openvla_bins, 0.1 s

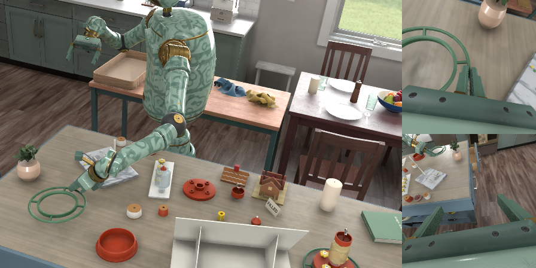R -541 -331 2074, -23 86 -45, -97 -20 12, 110. L -434 180 1566, -75 42 51, 33 -44 83, 6. Base. Camera 1855, 11 -86 -50

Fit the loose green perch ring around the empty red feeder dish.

128 128 128 128 128 128 255 132 130 118 131 108 116 0 128 128 128
